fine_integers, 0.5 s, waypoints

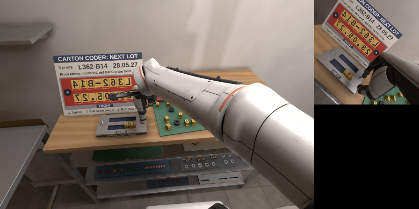R 495 184 95, -5 -2 -100, 98 18 -5, 17, tips 29 33 177, 29 80 178, 9 62 105, -14 57 94, -31 56 87. Base. Camera 23 151 593, 73 -5 -68, -7 -100 0
49536,18390,9471,-19960,-23921,785,1715,2909,3255,17707,2950,8010,17776,857,6192,10540,-1380,5693,9394,-3104,5567,8726,0,0,0

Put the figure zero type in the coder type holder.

49037,6341,7676,-16338,-26635,585,1725,2935,3213,17692,2952,8017,17775,853,6121,10569,-1379,5694,9378,-3116,5537,8696,-8,7,0
